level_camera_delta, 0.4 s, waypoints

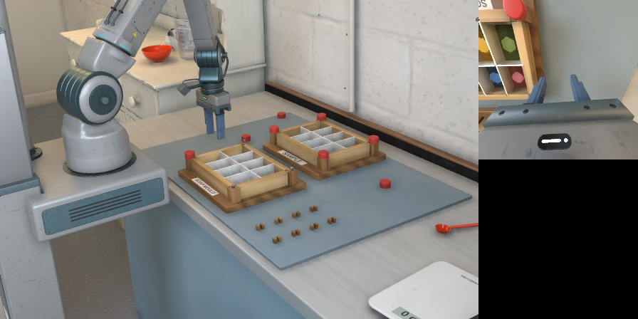R -103 652 1727, 0 100 0, -56 0 83, 46. Base. Camera 742, -2 39 92, 100 5 0

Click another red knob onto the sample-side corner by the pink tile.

R569525610501555500500 B500500500
